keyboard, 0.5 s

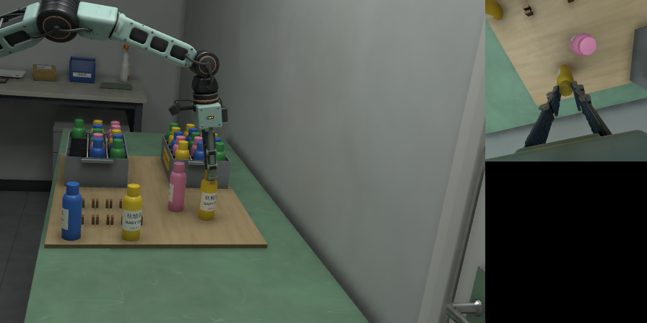R -34 459 1479, 16 99 4, -23 0 97, 28. Base. Camera 609, 3 28 96, 99 -11 0

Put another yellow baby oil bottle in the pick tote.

> a12 r84 w9 x28
